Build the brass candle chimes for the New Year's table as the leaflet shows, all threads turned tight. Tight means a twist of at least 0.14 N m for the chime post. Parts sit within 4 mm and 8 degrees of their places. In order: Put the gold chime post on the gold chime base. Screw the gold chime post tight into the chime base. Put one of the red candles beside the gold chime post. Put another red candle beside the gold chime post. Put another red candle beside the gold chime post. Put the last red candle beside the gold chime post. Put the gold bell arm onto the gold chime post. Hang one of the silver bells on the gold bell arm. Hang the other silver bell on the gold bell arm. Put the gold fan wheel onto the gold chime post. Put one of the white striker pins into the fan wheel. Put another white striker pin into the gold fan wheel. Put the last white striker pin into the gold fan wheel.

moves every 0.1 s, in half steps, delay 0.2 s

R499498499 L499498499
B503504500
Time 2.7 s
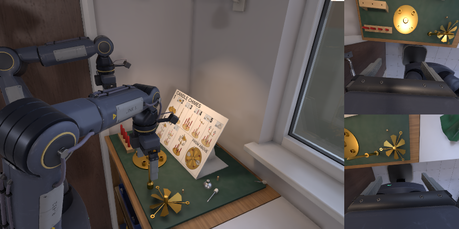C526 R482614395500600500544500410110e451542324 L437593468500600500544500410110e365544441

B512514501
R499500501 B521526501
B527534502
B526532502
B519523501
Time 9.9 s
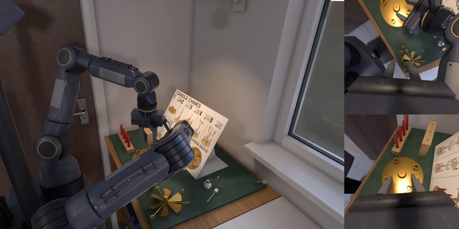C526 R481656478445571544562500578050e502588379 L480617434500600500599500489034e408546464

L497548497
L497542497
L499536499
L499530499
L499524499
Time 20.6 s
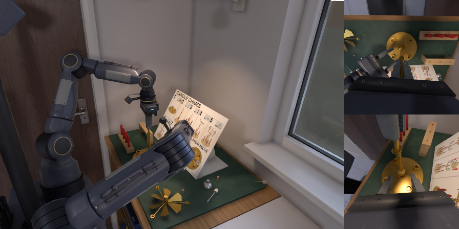C526 R481655478445571544562500578050e502588379 L475629483500600500462500593008e397559490

L500498497500388500500
L499498499500386500500
L499498499500386500500
L499498499500388500500
L500498497500388500500e506494492
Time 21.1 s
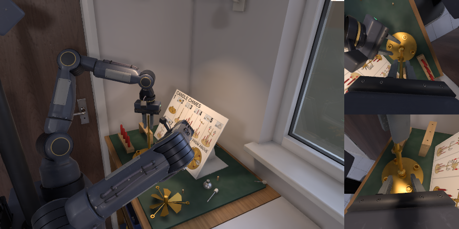C526 R481656478445571544562500578050e502588379 L474629483500600500400500506020e398555485

L499498499500388500500
L497498497500386500500
L497498497500386500500
L500498497500386500500
L500498497500388500500
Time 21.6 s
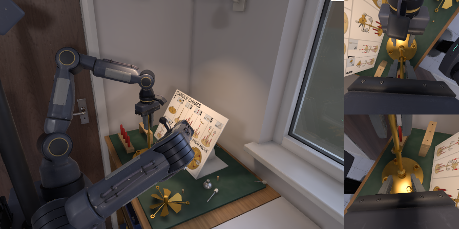C526 R481656478445571544562500578050e502588379 L474629483500600500435500424020e398552481

L499498499500388500500
L497498497500388500500
L499498499500386500500
L499498499500386500500
L500500497500384500500e506500494
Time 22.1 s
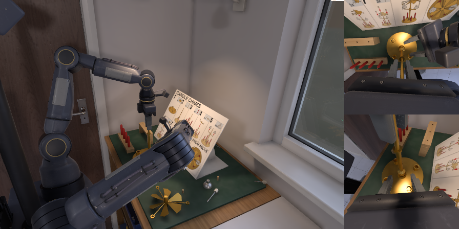C526 R481655478445571544562500578050e502588379 L474629483500600500542500409020e399550477

L500500497500388500500
L499498499500386500500
L499496499500386500500
L497498497500386500500
L499500499500388500500
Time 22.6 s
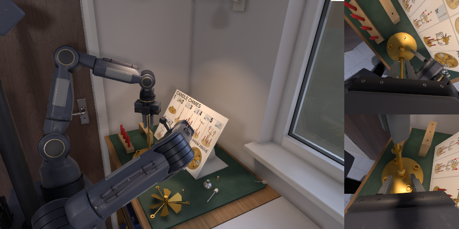C526 R481655478445571544562500578050e502588379 L475629483500600500600500491020e400549474

L499498499500388500500
L500498497501386499500
L499498496501388499500
L497498497500394500500
L499498499500434500500
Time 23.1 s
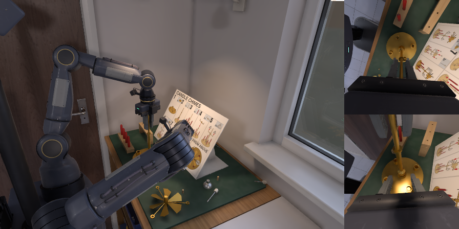C526 R481655478445571544562500578050e502588379 L475629483500600500567500574020e400547471

L499498499500474500500
hold
L499498499500500500480
hold
hold
hold
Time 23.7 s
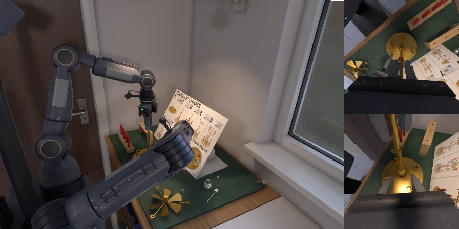C526 R481655478445571544562500578050e502588379 L474629483500600500522500597020e401547469

hold
hold
L499500499500508500500
L499500499500546500500
L499500499500588500500
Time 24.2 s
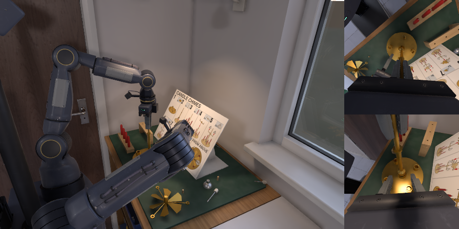C526 R481655478445571544562500578050e502588379 L475629483500600500523500597008e401547469

L499500499500610500500e499506518
L499500499500612500500
L499500499500610500500
L499500499500614500500
L499500499500612500500
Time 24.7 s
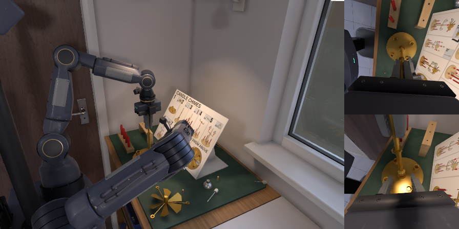C526 R481655478445571544562500578050e502588379 L475629483500600500588500548008e400548472

L497500497500612500500
L497500497500614500500
L497500497500614500500
L497500497500614500500
L497500497500612500500
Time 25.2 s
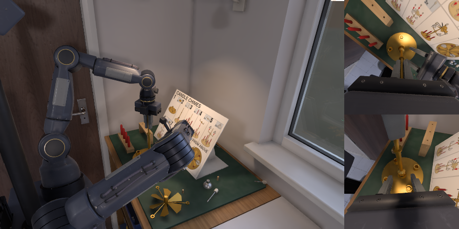C526 R481656478445571544562500578050e502588379 L475629483500600500586500449008e399549475

L497500497500612500500e499510518
L496500499500614500500
L496500499500612500500
L496500499500612500500
L497500500500612500500
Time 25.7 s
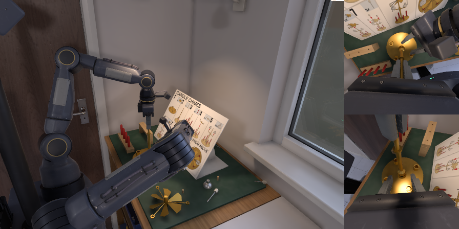C526 R481655478445571544562500578050e502588379 L475629483500600500511500401008e399551478

L497500500500612500500
L497500500500614500500
L497500500500614500500
L497500500500614500500e500514523
L497500500500614500500
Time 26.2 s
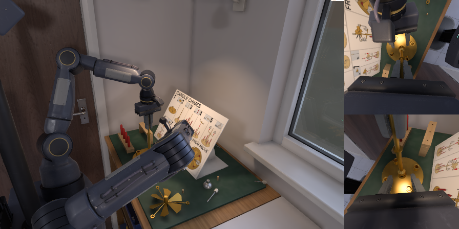C526 R481655478445571544562500578050e502588379 L475629483500600500420500440008e398552482

L497500500500614500500
L497500500500612500500
L497500500500612500500
L497500500500612500500
L497500500500612500500e503522525
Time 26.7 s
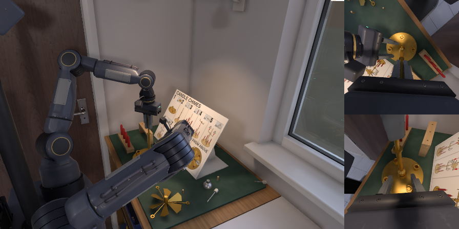C526 R481655478445571544562500578050e502588379 L475629483500600500412500548008e398555486

L499500499500604500500
L499500499500568500500
hold
hold
hold
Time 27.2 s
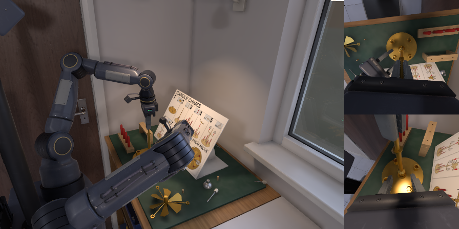C526 R481655478445571544562500578050e502588379 L474629483500600500473500596008e397559491

L499500499500500500512
hold
hold
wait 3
L500498497500476500500
L500498497500432500500
